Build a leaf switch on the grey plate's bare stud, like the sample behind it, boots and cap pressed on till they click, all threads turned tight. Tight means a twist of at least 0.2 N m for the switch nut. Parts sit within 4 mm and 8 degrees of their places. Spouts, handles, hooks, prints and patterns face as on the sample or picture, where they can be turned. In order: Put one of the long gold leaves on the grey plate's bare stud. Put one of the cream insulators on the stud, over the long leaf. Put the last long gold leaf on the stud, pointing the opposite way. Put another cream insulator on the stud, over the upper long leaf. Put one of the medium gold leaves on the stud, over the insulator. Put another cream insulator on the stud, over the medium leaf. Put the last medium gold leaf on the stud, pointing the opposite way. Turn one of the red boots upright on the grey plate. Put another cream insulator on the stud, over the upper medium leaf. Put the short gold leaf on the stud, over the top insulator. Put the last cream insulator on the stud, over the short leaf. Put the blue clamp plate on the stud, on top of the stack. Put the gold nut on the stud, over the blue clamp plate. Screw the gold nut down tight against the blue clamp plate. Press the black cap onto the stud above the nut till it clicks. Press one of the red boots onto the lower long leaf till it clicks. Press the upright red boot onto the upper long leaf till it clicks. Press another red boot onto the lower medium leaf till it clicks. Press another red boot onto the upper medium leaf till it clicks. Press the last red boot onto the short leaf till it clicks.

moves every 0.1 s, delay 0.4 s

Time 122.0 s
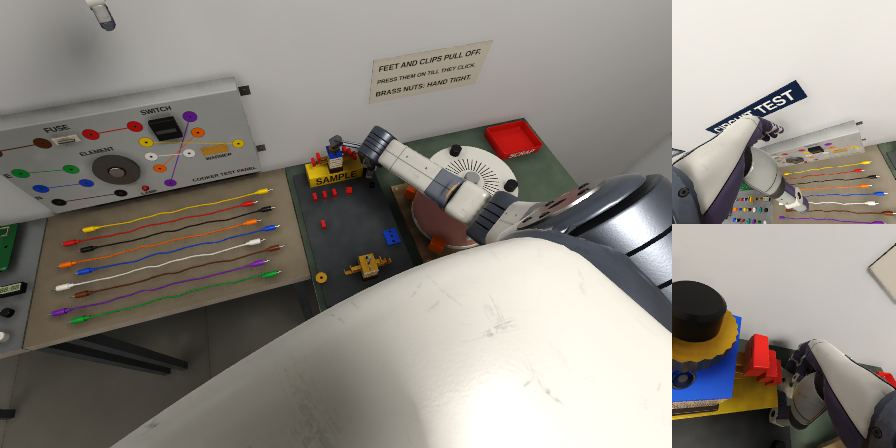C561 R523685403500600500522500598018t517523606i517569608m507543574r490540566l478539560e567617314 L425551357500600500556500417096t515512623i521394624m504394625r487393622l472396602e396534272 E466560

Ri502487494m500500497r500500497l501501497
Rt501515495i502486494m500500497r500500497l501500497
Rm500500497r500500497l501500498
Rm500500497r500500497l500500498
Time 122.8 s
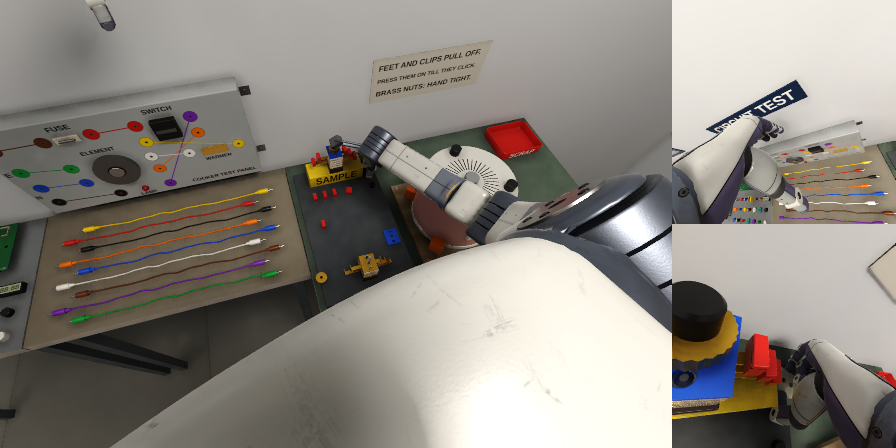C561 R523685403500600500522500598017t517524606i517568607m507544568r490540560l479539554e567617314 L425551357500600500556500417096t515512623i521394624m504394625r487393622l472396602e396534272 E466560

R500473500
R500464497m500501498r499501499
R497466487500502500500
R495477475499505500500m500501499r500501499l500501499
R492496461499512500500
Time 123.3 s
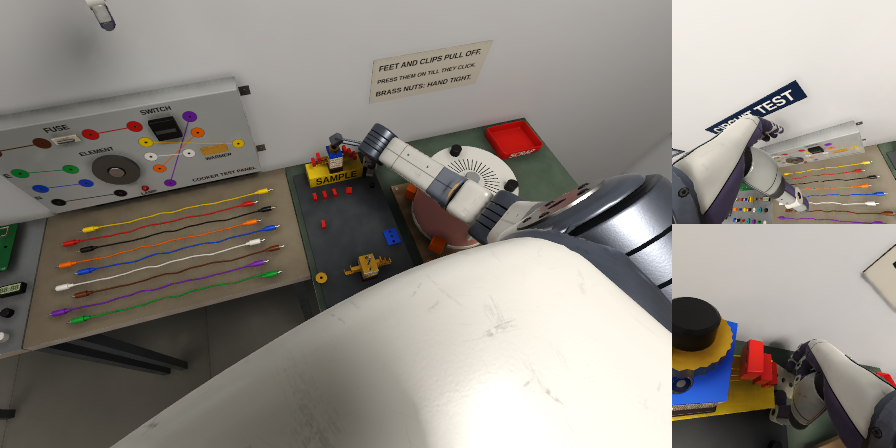C561 R523681402500600500522500597017t517524607i517569607m507544565r490541558l479540552e570616314 L425551357500600500556500417096t515512623i521394624m504394625r487393622l472396602e396534271 E466560

R490513451500520500500
R489521448500525499500e483522472
R489522448500526499500
R490520452500523500500
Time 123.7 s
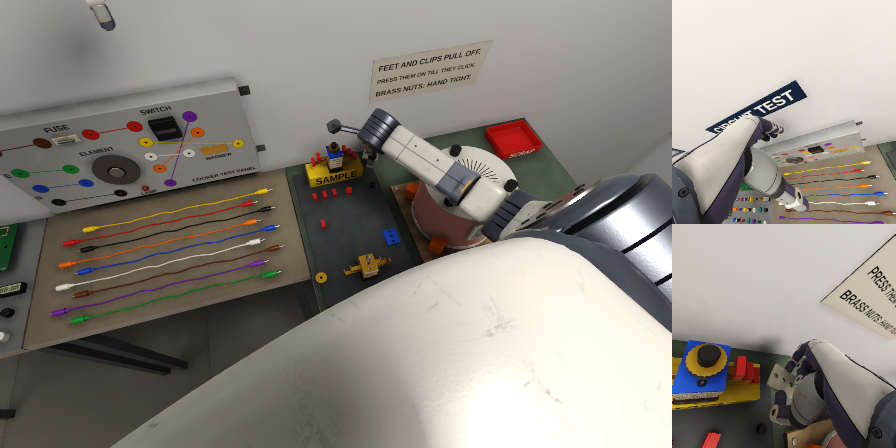C561 R522669395500600500528500596018t517524607i517569608m507545563r490542557l478541551e573617310 L425551357500600500556500417096t515512623i521394624m504394625r487393622l472396602e396534271 E466560

R491518458499518500500
R494515470499511500500
R496512482
R498508491500501500500
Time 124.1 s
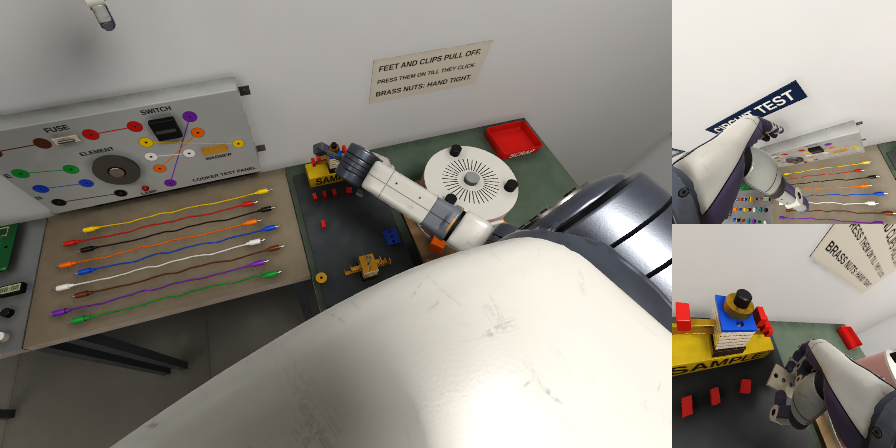C561 R518677373500600500559500580018t517524607i517569608m507545563r490542556l478541551e566626297 L425551357500600500556500417096t515512623i521394624m504394625r487393622l472396602e396534271 E466560

hold
hold
R500500500499500500500
hold
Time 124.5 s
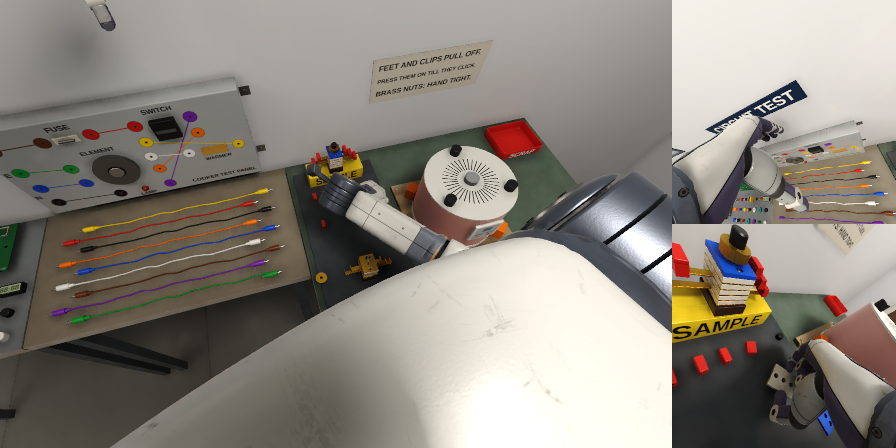C561 R515683362500600500570500572018t517524607i517569608m507545563r490542556l478541551e563629291 L425551357500600500556500417096t515512623i521394624m504394625r487393622l472396602e396534271 E466560

hold
R500501500
R500503500
R500504500
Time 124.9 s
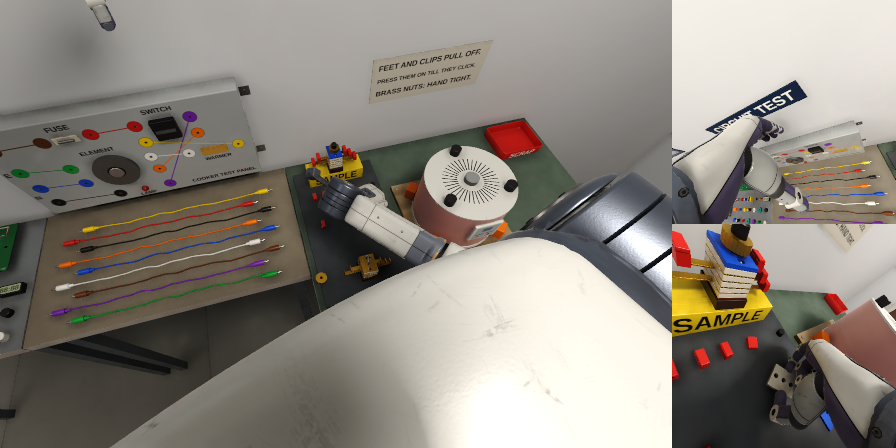C561 R515683361500600500570500571018t517524607i517569608m507545563r490542556l478541551e563629291 L425551357500600500556500417096t515512623i521394624m504394625r487393622l472396602e396534271 E466560

R500504500
R500503500
R500503500
hold
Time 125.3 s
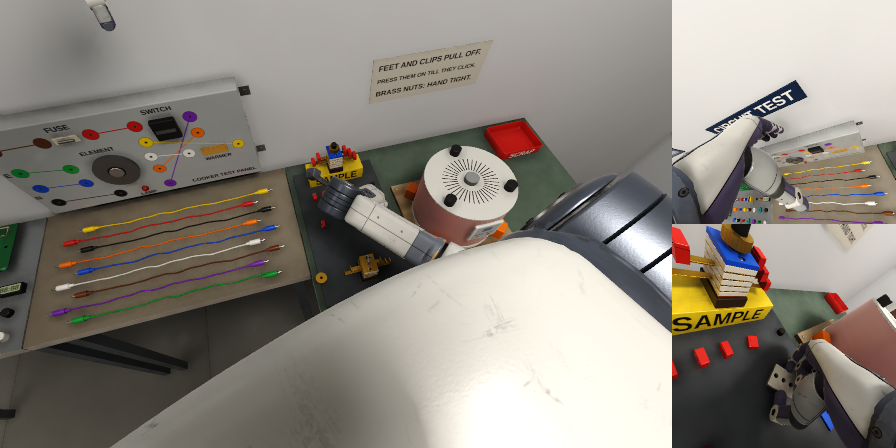C561 R515684361500600499570500571018t517524607i517569608m507545563r490542556l478541551e562629291 L425551357500600500556500417096t515512623i521394624m504394625r487393622l472396602e396534271 E466560

R500500500
hold
hold
Ri502487495r499501499
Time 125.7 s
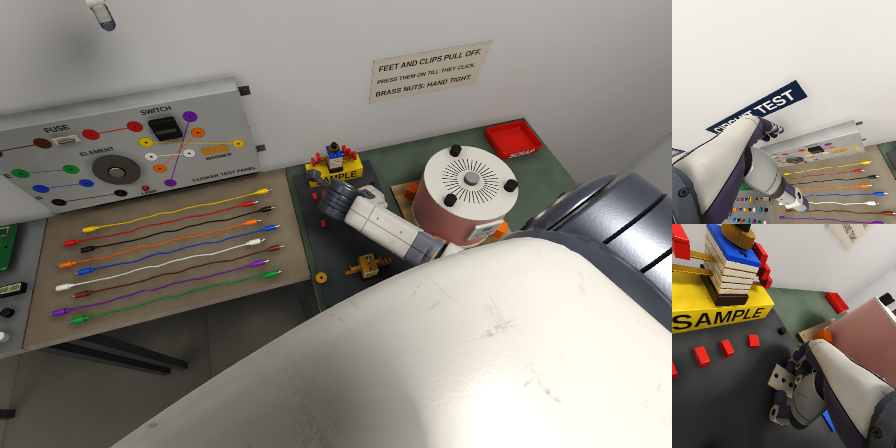C561 R515685362500600500570500571018t517524607i517569607m507545563r490542556l478541551e562629291 L425551357500600500556500417096t515512623i521394624m504394625r487393622l472396602e396534271 E466560

hold
hold
Rt501511495i502490496
Rt500504499i500496499
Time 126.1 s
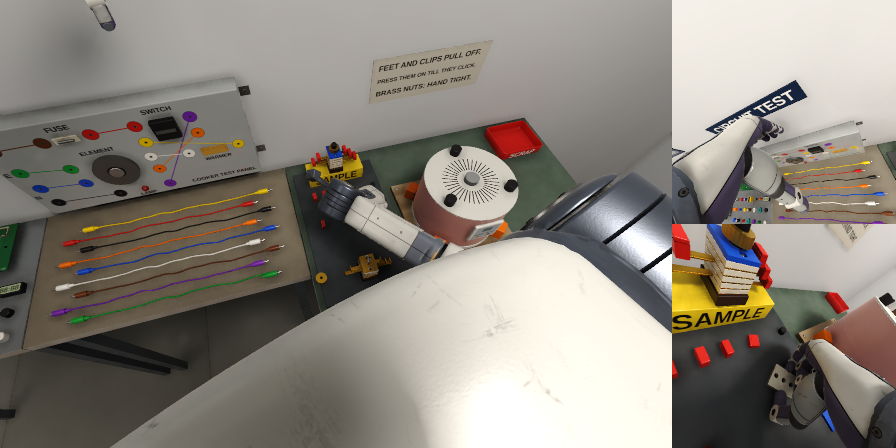C561 R515685361500600500570500571018t517524607i517569608m507545563r490542556l478541551e562629291 L425551357500600500556500417096t515512623i521394624m504394625r487393622l472396602e396534271 E466560

Rt500499500i500501500
Rt499496500i499503500
Ri499504500
Ri500503500
R500500500500499500500t500498500i500505500m500500501r500499501l500500501
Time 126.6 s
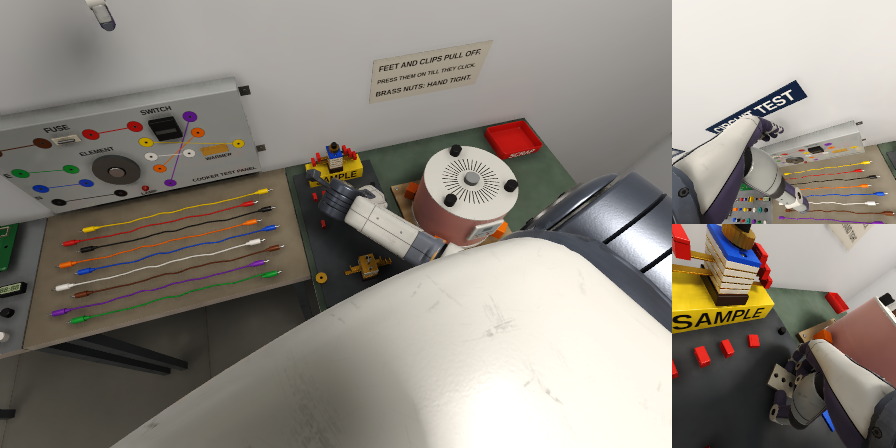C561 R515685362500600500570500571018t517524607i517569608m507545563r490543556l478541551e562629291 L425551357500600500556500417096t515512623i521394624m504394625r487393622l472396602e396534271 E466560

R500497500500491500500i499505500m500499505r500498504l500499504
R500494500500480500500m500498507r500499504l500499503
R500494501500470500500i500501500m500499507r500499507l501498505
R500496500500464500500i500499500m500500506l501500503
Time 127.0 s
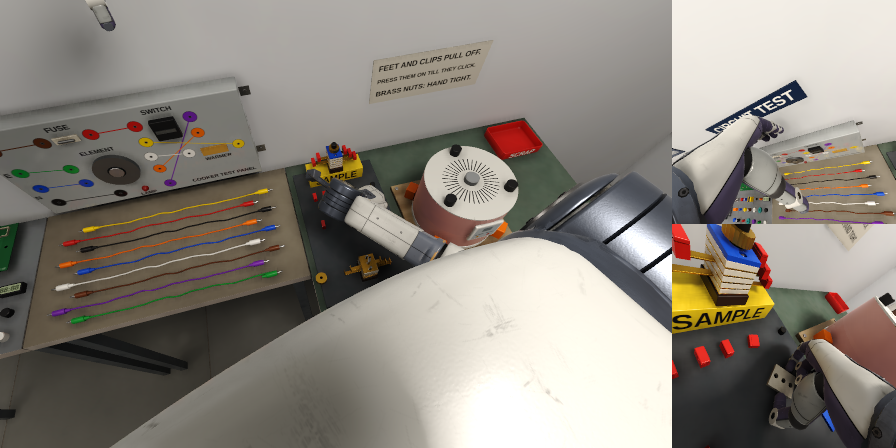C561 R515685361500600499570500572023t516520607i517572607m507545563r490543556l478541551e562629291 L425551357500600500556500417096t515512623i521394624m504394625r487393622l472396602e396534271 E466560

R500497500500461500500r500500503l500501503e545475513
R500497500500460500500m500500503r500500502l500500502
R500496501500460501500r500500502
R500496501500461501500
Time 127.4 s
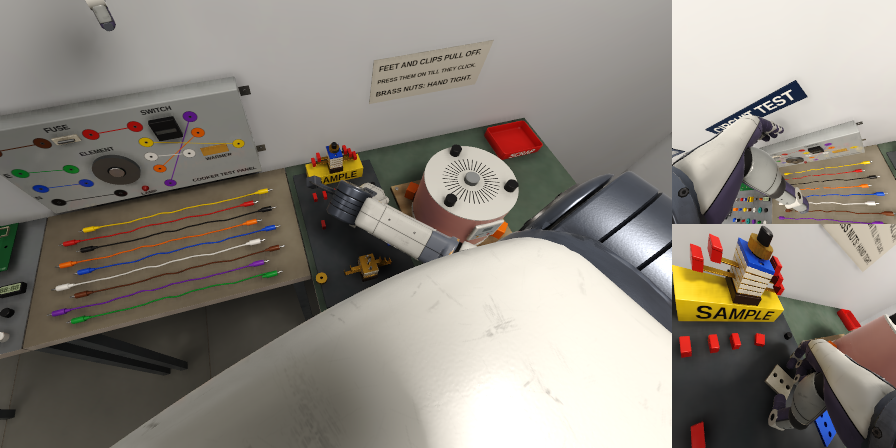C561 R515683362501600500543500590026t516519607i516576607m507543571r490541562l478540556e575624292 L425551357500600500556500417096t515512623i521394624m504394625r487393622l472396602e396534271 E466560

R501497501500461501500l501500501
R500497502499462501500l501500501
R500498503499465500500
R501499504500471500500l500499501
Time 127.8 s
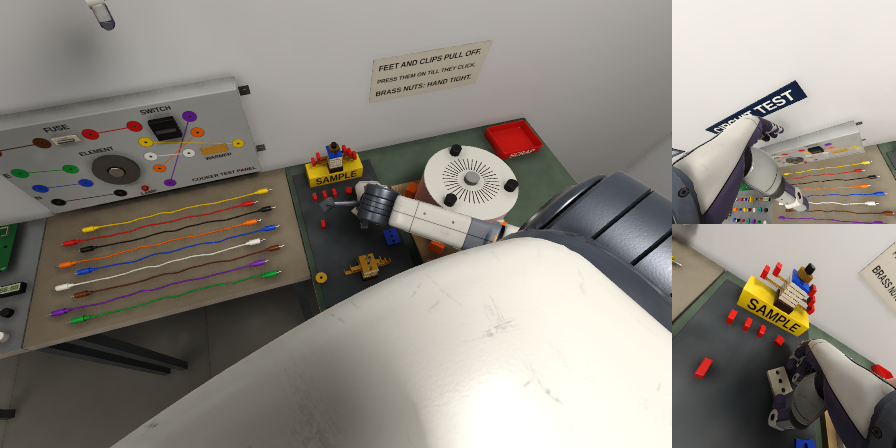C561 R515681362501600500485500599025t516519607i516575607m507543574r490541565l478540558e592610300 L425551357500600500556500417096t515512623i521394624m504394625r487393622l472396602e396534271 E466560

R501499503500483501500
R500499502500494501500
R500500500
hold
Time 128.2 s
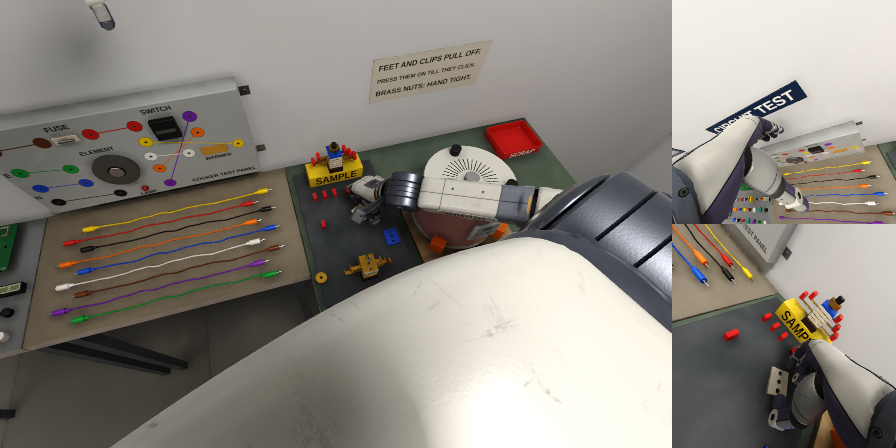C561 R515680362501600500437501577025t516519607i516575607m507543574r490541566l479540559e598596312 L425551357500600500556500417096t515512623i521394624m504394625r487393622l472396602e396534271 E466560

R500501500
R500505501
R500509501499499501500
R500510500
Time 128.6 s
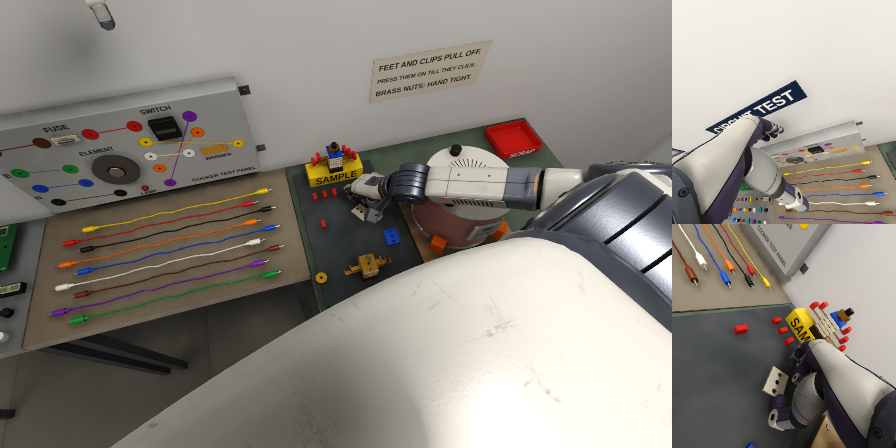C561 R515680363500600500429500571025t516519607i516575607m507543574r490541566l478539560e599594314 L425551357500600500556500417096t515512623i521394624m504394625r487393622l472396602e396534271 E466560

R500509500500500500500
R500506500
R500504500
R500503500
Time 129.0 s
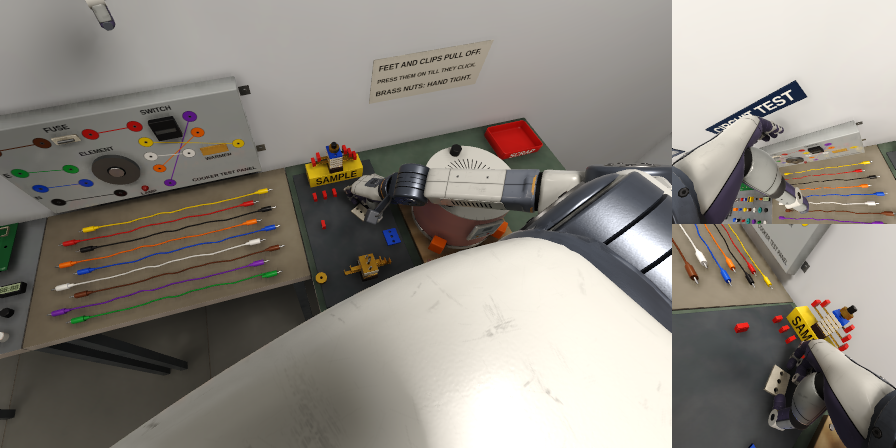C561 R515683363500600500429500570025t516519607i516575607m507543574r490541566l478539560e598595314 L425551357500600500556500417096t515512623i521394624m504394625r487393622l472396602e396534271 E466560

Rt501505500i501496501
hold
Rt500501500i500495500
R501502499t500503499i500496499m500500499l501500499
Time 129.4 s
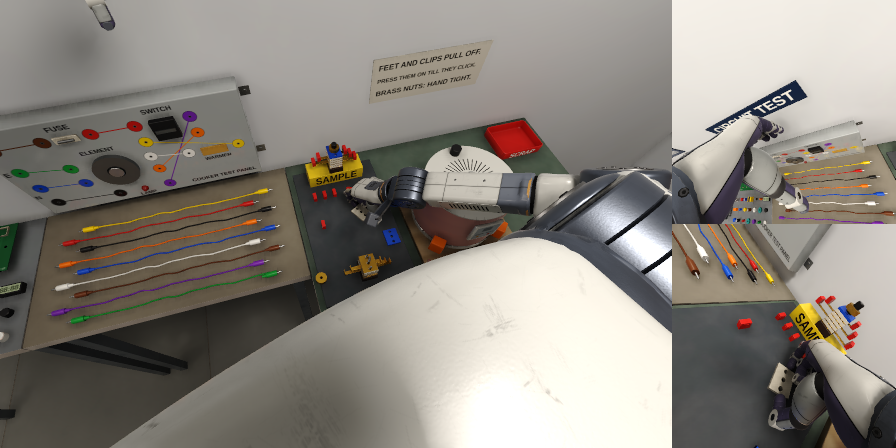C561 R515685363500600500429500570025t516519606i516575607m507543574r490541566l478539560e597596313 L425551357500600500556500417096t515512623i521394624m504394625r487393622l472396602e396534271 E466560

Rt500509498i501491497m500500497r500500497l501500497
Rt501514496i502487495
R501502499m500500497r500500497l501500497
Rt501515496i502486495m500500497r500500497l501501497
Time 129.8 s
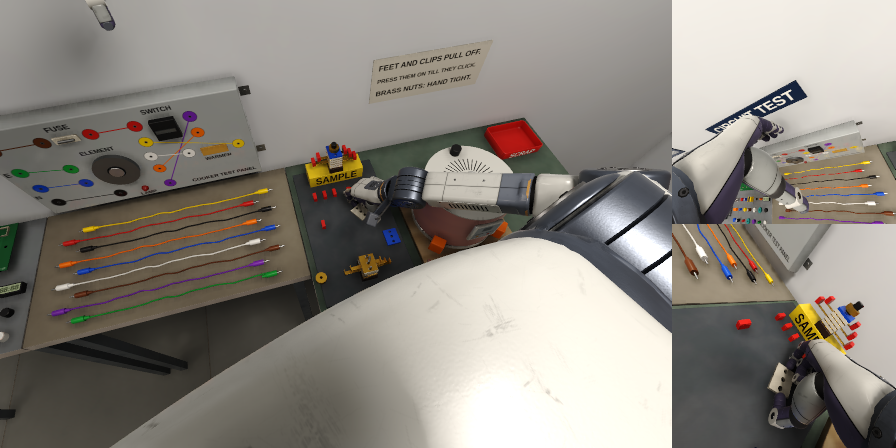C561 R515685363499600500429499570023t516520606i517573607m507543574r490541566l479539559e597596313 L425551357500600500556500417096t515512623i521394624m504394625r487393622l472396602e396534271 E466560

Rm500500497
Rm500500497r500500497l500500498
Rm500500497r500501497l500500498
R501501499
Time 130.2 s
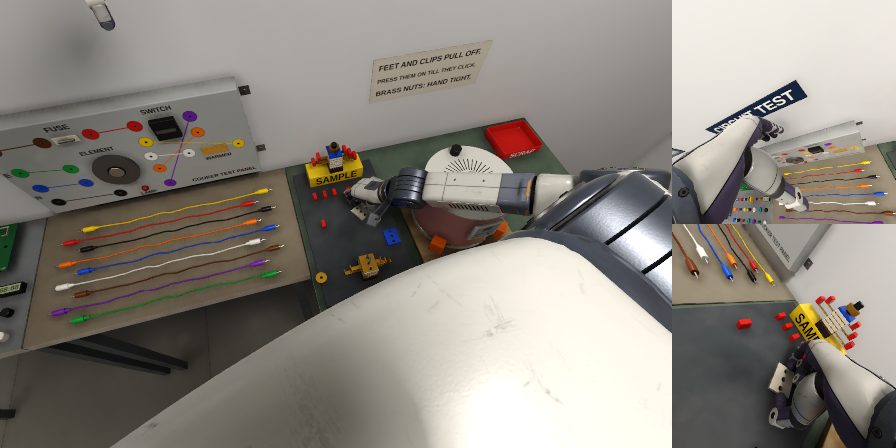C561 R515685363500600500429500570022t516521606i517573607m507543570r490541562l479539556e597596313 L425551357500600500556500417096t515512623i521394624m504394625r487393622l472396602e396534271 E466560

R501494498m500500497r500501497l500501498
R501485495500501500500
R501474486500504500500
R501470473500509500500m500501498r500501499l500501499
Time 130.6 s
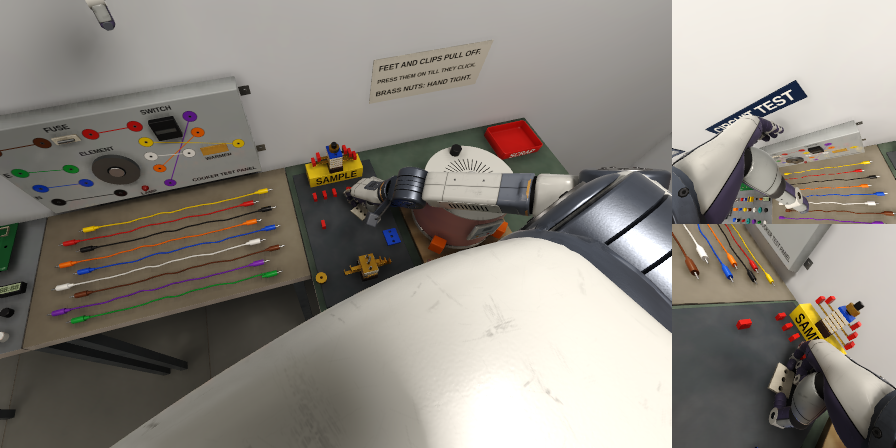C561 R515685363500600500429500570022t516521607i517573607m507543566r490541559l479540553e597596313 L425551357500600500556500417096t515512623i521394624m504394625r487393622l472396602e396534271 E466560

R501472461500515500500
R502477452500520500500
R503478448499522499500
R503479449500522499500
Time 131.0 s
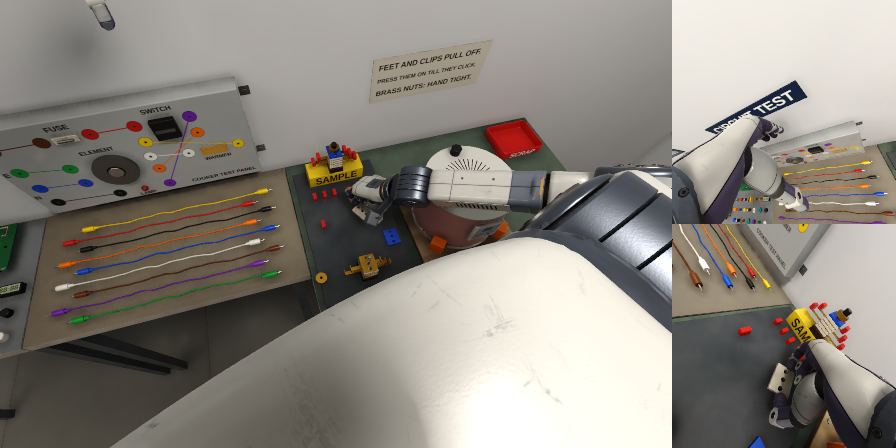C561 R516675357500600500434500575023t516521607i517573607m507544564r490542557l478541552e602593310 L425551357500600500556500417096t515512623i521394624m504394625r487393622l472396602e396534271 E466560

R502482453500519500500e501517465
R502487459500515500500e499514470
R502496470499509499500
R501504482
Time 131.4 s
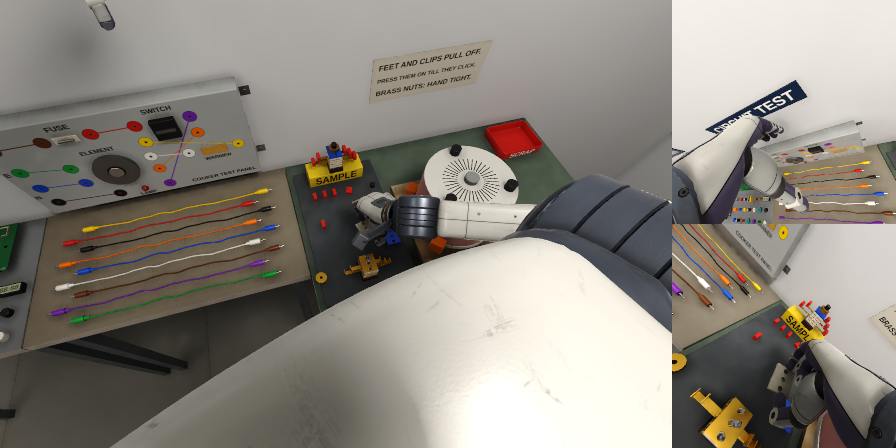C561 R517665336500600500459500591023t516521607i517573607m507544563r490542556l478541551e606598295 L425551357500600500556500417096t515512623i521394624m504394625r487393622l472396602e396534271 E466560

R500505492
R500503497500500500500
hold
hold
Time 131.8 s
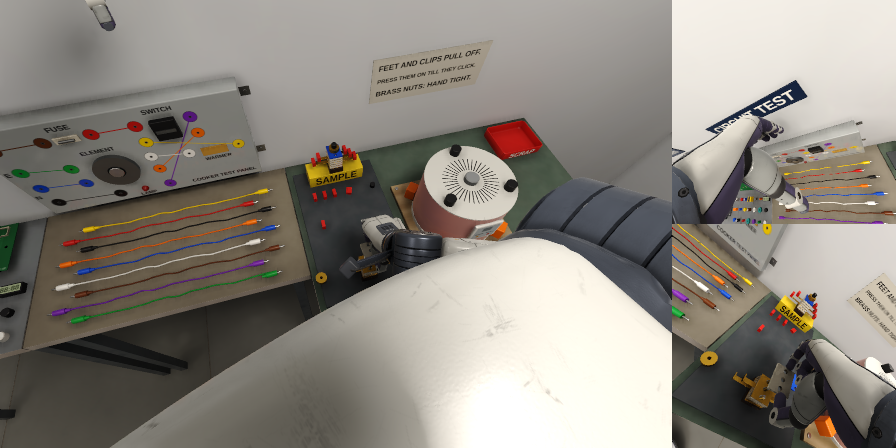C561 R518663322500600500473501596023t516521607i517573607m507544563r490542556l478541551e606602285 L425551357500600500556500417096t515512623i521394624m504394625r487393622l472396602e396534271 E466560

hold
R500501501499500502500
R499502501498500503500
R500503500
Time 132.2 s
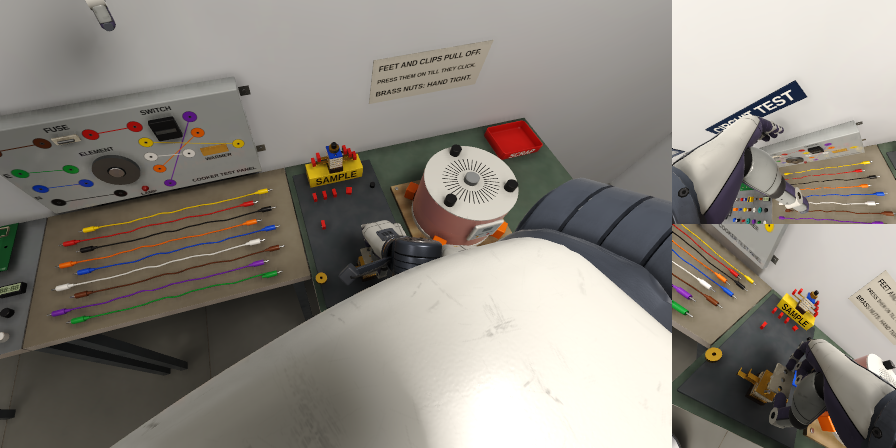C561 R518664322500600500473500596023t516521607i517573607m507544563r490542556l478541551e606602284 L425551357500600500556500417096t515512623i521394624m504394625r487393622l472396602e396534271 E466560

R500505500500500501500
R500506500
R500505499
R500505499
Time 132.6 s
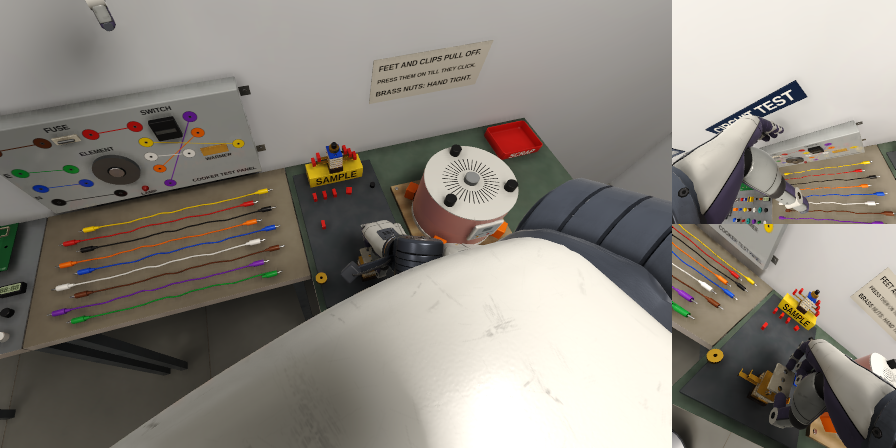C561 R517664322498600498473501596023t516521607i517573607m507544563r490542556l478541551e607602285 L425551357500600500556500417096t515512623i521394624m504394625r487393622l472396602e396534271 E466560

R500506500
R500506500
R500505500
R500505500
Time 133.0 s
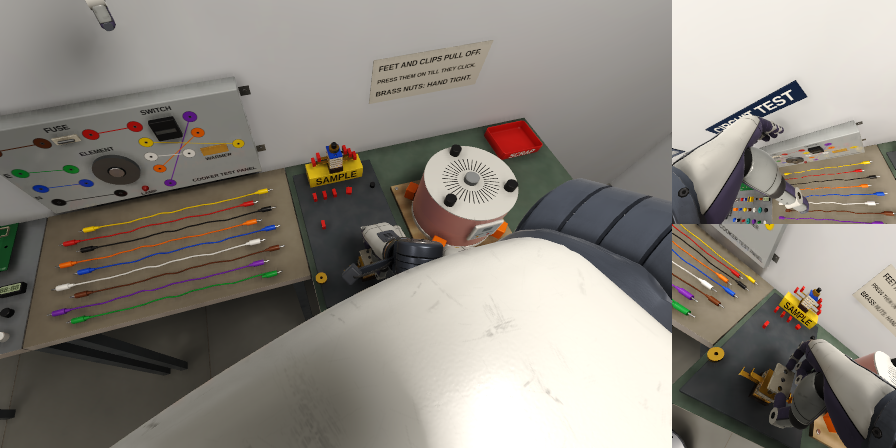C561 R518667322497600498473501596023t516521607i517573607m507544563r490542556l478541551e607602284 L425551357500600500556500417096t515512623i521394624m504394625r487393622l472396602e396534271 E466560

R500505500
R500505500
R500505501
R500505501
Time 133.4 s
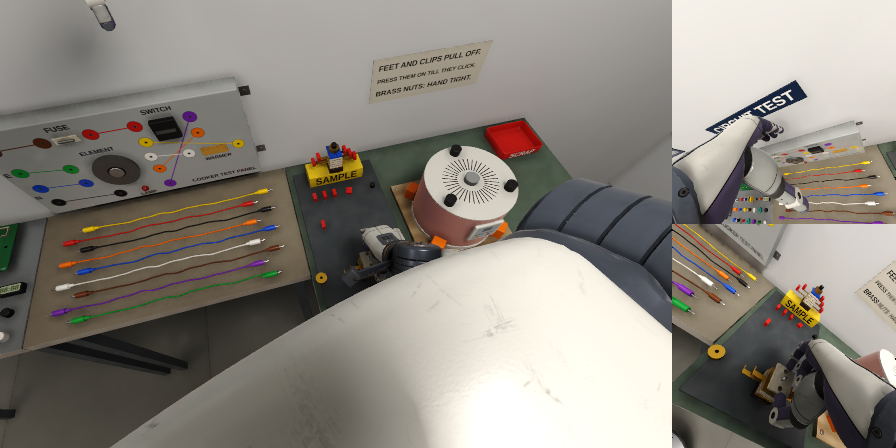C561 R517669322497600498473501596023t516521607i517573607m507544563r490542556l478541551e606603283 L425551357500600500556500417096t515512623i521394624m504394625r487393622l472396602e396534271 E466560

R500505500
R500506500
R500506500
hold
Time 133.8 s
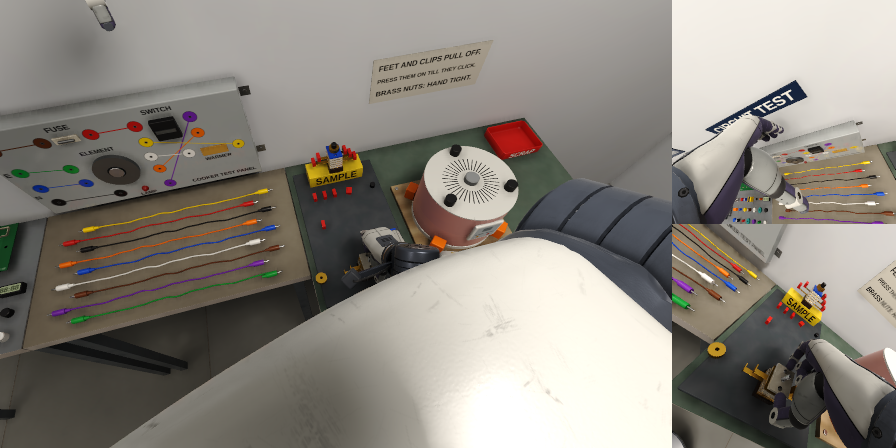C561 R517671322497600498473501596023t516521607i517573607m507544563r490542556l478541551e606604282 L425551357500600500556500417096t515512623i521394624m504394625r487393622l472396602e396534271 E466560

hold
hold
Rt502511496i502489497m500501500
Rt500504499i500496499m500501500
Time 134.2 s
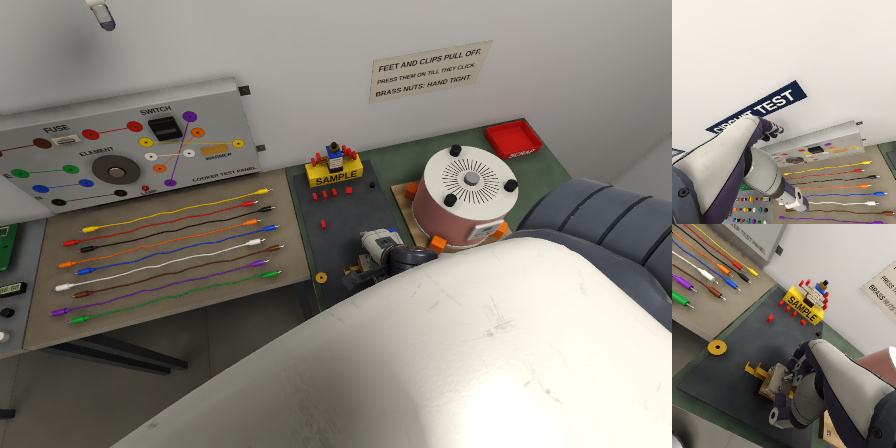C561 R517673322497600499473501596023t516521607i517573607m507544563r490542556l478541551e605604282 L425551357500600500556500417096t515512623i521394624m504394625r487393622l472396602e396534271 E466560

Rt500499500i500501500m500499500
Rt499498500i499502500m500499500
Ri500502500
hold
R500499500
R501493501
